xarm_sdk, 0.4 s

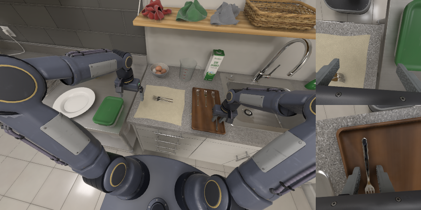R 447 -271 18, 0 0 -100, 3 100 0, 30. L 415 235 157, 0 0 -100, 1 100 0, 110. Base. Head 11 54. Camera 45 14 636, 58 12 -81, 20 -98 0
right.set_servo_cartesian([446.7, -270.8, 17.8, 179.8, 0.0, 178.3])
right.set_gripper_position(235)
left.set_servo_cartesian([415.2, 235.5, 156.5, -180.0, 0.0, 179.2])
left.set_gripper_position(850)
base.move(0.0, 0.0, 0.0)
head.move(11.4, 53.7)

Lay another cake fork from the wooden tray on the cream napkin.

right.set_servo_cartesian([447.4, -270.2, 17.4, 179.8, 0.0, 178.3])
right.set_gripper_position(3)
left.set_servo_cartesian([415.1, 235.5, 156.5, -179.9, 0.0, 179.2])
base.move(0.0, 0.2, 0.0)
